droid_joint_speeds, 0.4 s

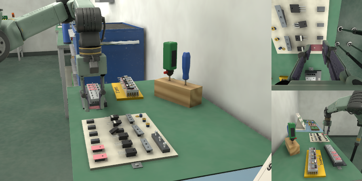R joints -44 107 84 132 74 83 0, 542 -146 843, 0 -1 -100, -100 -3 0, 33. Torso joints 596. Base. Camera 499 -941 1130, 20 93 -30, 98 -22 -1

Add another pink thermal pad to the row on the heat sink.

[-0.77, -0.13, -0.10, 0.16, 0.04, 0.12, 0.59, 0.75, 0.000, 0.000, 0.000, 0.000]
